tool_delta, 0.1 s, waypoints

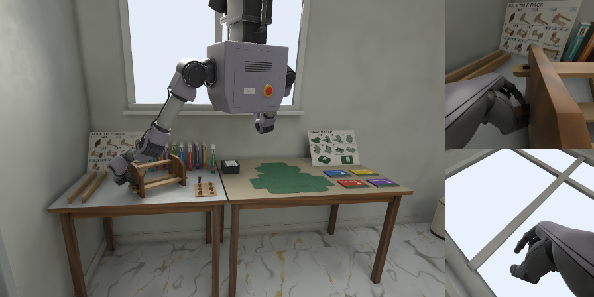R 117 -2 1678, -25 61 75, -38 -77 51, 11, tips 15 28 124, 22 65 125, 5 43 74, -11 40 66, -27 38 59. L -528 594 1280, 39 83 39, 81 -11 -57, 13, tips 15 -28 125, 22 -67 125, 5 -44 68, -12 -41 61, -27 -38 56. Base. Camera 1438, 1 28 96, 100 -2 0

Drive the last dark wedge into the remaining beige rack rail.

R500499500500500500501t500500500i500500500m500500500r500500500l500500500 L500500500500500500501t500501500i500501500m500500504r500501505l500500502 B500500499
